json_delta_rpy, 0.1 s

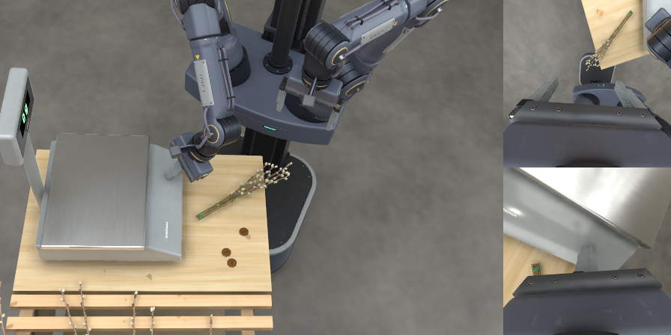R 487 -103 74, 21 -47 -86, -55 -78 29, 0. L 350 164 317, 0 0 -100, 0 -100 0, 110. Camera 1282 260 1423, -55 -11 -82, -37 92 12

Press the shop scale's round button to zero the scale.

{"right": {"position": {"x": -2.0, "y": 5.9, "z": 10.8}}, "left": {"position": {"x": 0.1, "y": 0.0, "z": 0.0}}}
